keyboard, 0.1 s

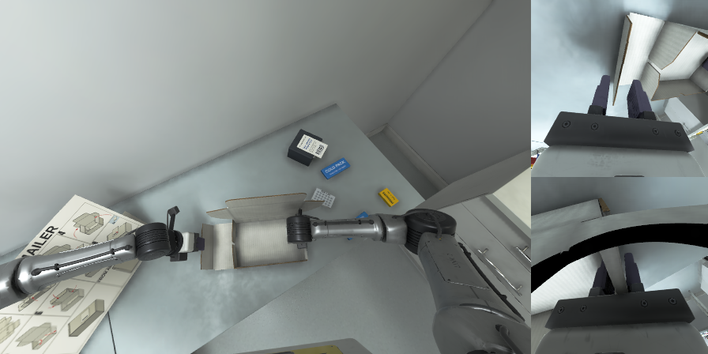R 134 760 94, 21 98 2, 97 -21 9, 19. L -230 679 56, 31 95 3, 95 -31 9, 30. Base. Head -6 66. Camera 789, 0 91 41, 100 0 0

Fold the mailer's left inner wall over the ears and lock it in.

R> x7
